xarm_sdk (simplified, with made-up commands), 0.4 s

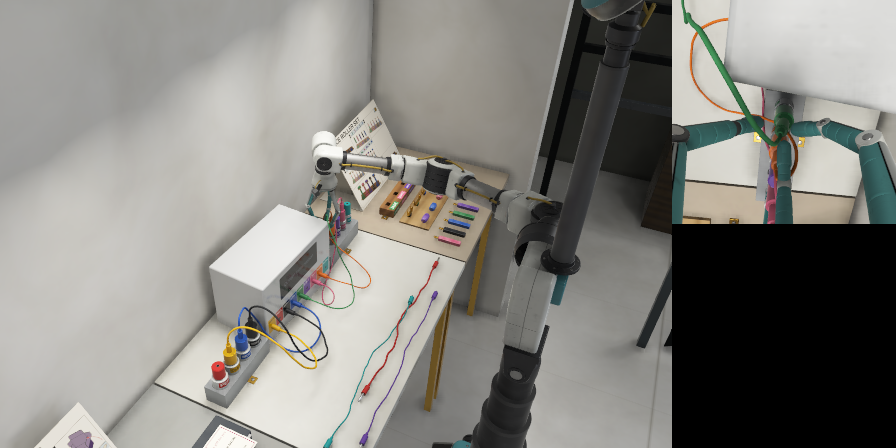R 739 -280 1038, 0 0 -100, 92 -39 0, 25, tips 0 -31 199, 13 7 200, -9 5 199. Base. Camera -36 1211 2341, 35 -71 -62, -90 -44 0
arm.set_servo_cartesian([738.7, -280.4, 1037.8, 180.0, -0.2, 66.8])
arm.set_gripper_position(120)
arm.move_thumb(0.0, -30.9, 199.5)
arm.move_index(13.5, 7.2, 199.7)
arm.move_middle(-8.6, 5.2, 199.1)
base.move(0.0, 0.0, 0.0)

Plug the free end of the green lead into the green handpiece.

arm.set_servo_cartesian([738.2, -277.9, 1037.2, 180.0, -0.2, 66.8])
arm.set_gripper_position(123)
arm.move_thumb(0.0, -31.4, 198.7)
arm.move_index(13.8, 8.1, 198.9)
arm.move_middle(-9.0, 5.0, 199.1)
base.move(0.0, -0.1, 0.0)
